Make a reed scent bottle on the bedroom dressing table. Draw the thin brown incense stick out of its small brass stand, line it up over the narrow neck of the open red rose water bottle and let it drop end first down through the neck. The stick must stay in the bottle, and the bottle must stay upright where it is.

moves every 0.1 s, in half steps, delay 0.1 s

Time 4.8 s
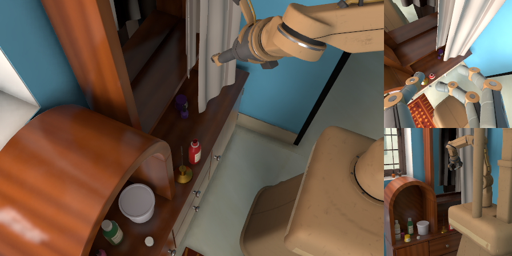C558 R519606364478573565585482549033t500457622i510521623m490487609e584557320

Rm500497494
Rm500498494
Rm500498494
R499502504m500499494
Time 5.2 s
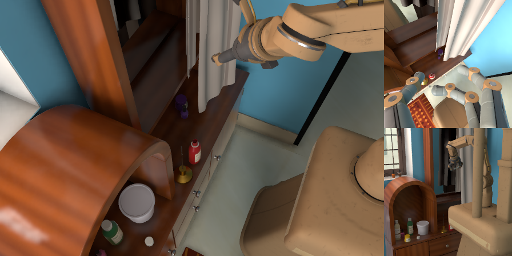C558 R519606365478573565585482549031t500457622i510521623m490484602e584557320

R497510503499496497500m500499494
R493520502496492494500m500499494
R491532501494486494500m500500494
R487544502490482492500m500500495
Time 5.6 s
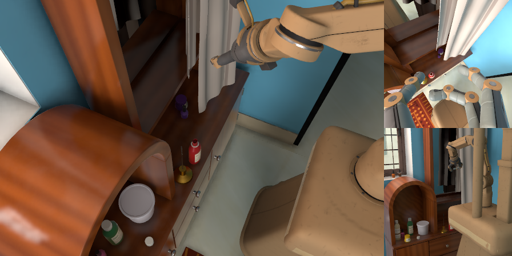C558 R519608365478574563583481552030t500458622i510521623m490482594e583557321

R482562502487476489500
R478576501487472489500
R477586501484470492500t500502500
R474592502480470495500
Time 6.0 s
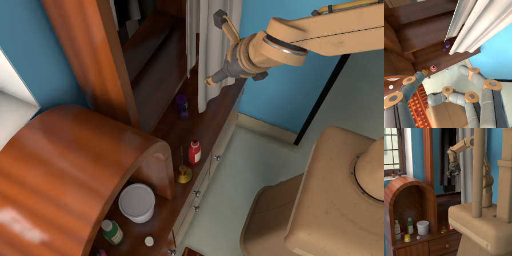C558 R515621364474581553572480567030t500457622i510521623m490482589e579558323

R474594502482472498500t500503499
R474596502483472501500t500503499
R473598499484474505500t500503499
R473598499487478508500t500503499
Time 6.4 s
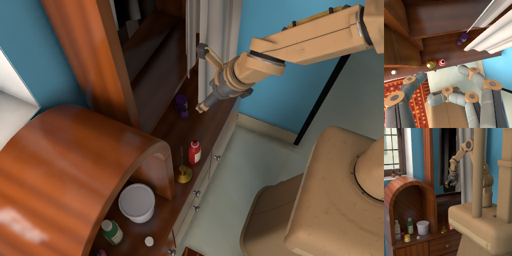C558 R509642364466587535555488583027t500461621i510521623m490482589e569563329

R475598500490480509500t500503499
R473600499494480511500
R473600499497482514500t500502499
R473598497501482515500
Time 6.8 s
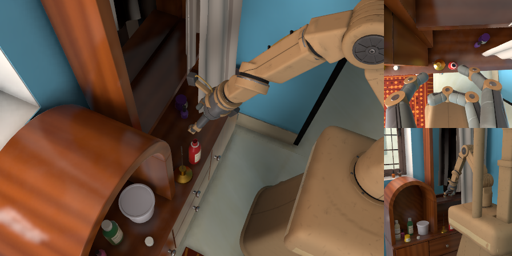C558 R502664364457587522542498591023t500464620i510521623m490482589e557573337

R477592501508484513500
R479584499511486512500
R484570499511488512500
R487554500511490510500
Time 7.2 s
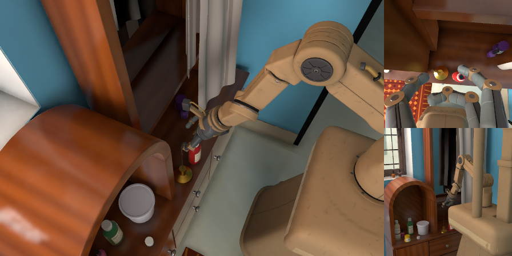C558 R497684363446582520531497595022t500465619i510521623m490482589e547589342

R490536499508492507500
R494524498504496506500
R498512499503498503500
hold
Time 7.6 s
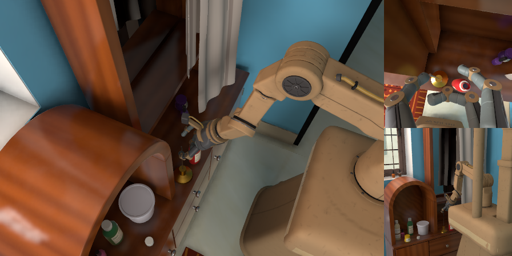C558 R494693363441577522526493596022t500465619i510521623m490482589e544599343

hold
hold
R499500502
R494506504t500501499
R489514507
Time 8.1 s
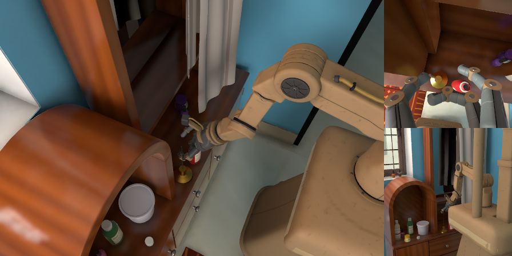C558 R494694363440577523526492596022t500465619i510521623m490482589e543599343

R482522511
R479528512
R482524511
R489514507
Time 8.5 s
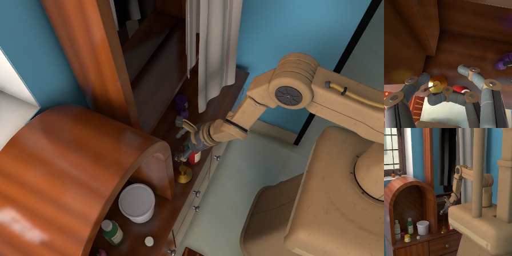C558 R490699365440577522526492596021t500466618i510521623m490482589e542605344

R497506503
R499502502
R499500502
hold
hold
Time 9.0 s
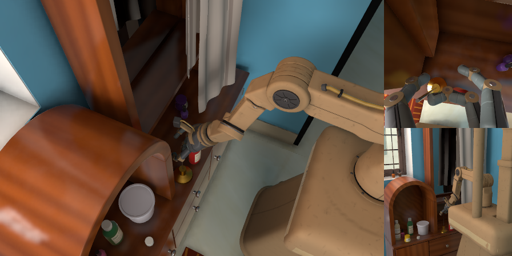C558 R489700366440577522526492596021t500466618i510521623m490482589e542608344

hold
R501500498
hold
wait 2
R503500503
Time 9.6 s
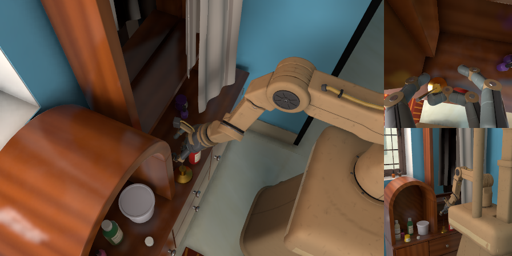C558 R489700365440577522526492596021t500466618i510521623m490482589e542607343

hold
hold
hold
Rt500507499
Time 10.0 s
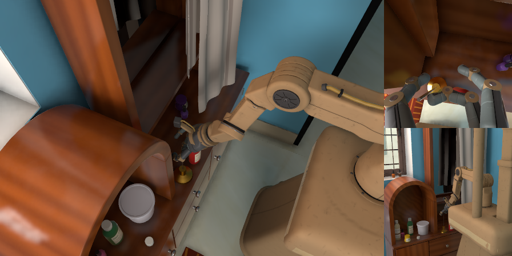C558 R489700365440577523526492596021t500466618i510521623m490482589e542607344

Rt500512499
Rt500512499
Rt500511499
Rt500510499
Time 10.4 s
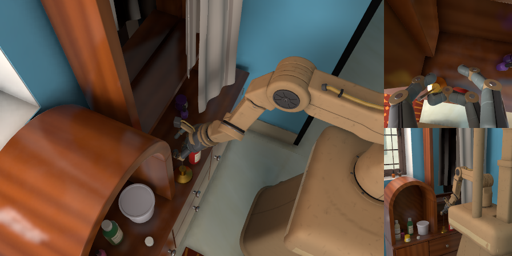C558 R489700365440577522526492596010t500477618i510521623m490482589e542607344

Rt500510499
Rt500509499
Rt500509499
Rt500506499
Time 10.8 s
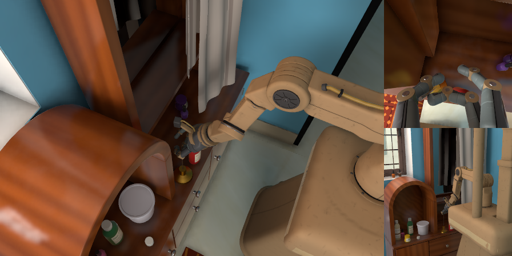C558 R489700365440577522526492596000t500489617i510521623m490482589e542607344

Rt500505499
Rt500506497
Rt500506496
R501498503t500501499
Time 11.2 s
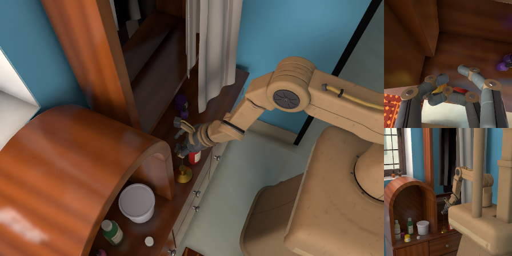C558 R489700365440577522526492596000t500494615i510521623m490483589e542607344

R502490501t500499500m500499500
R502482501
R499470502t500499500
R499462502
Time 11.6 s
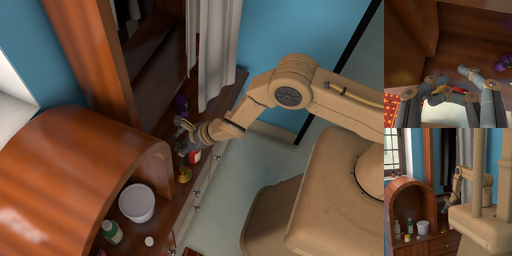C558 R489697365440577523526492596000t500493615i510521623m490482589e542605344

R499456502t500501500
R502452501
R501440503
R499430502
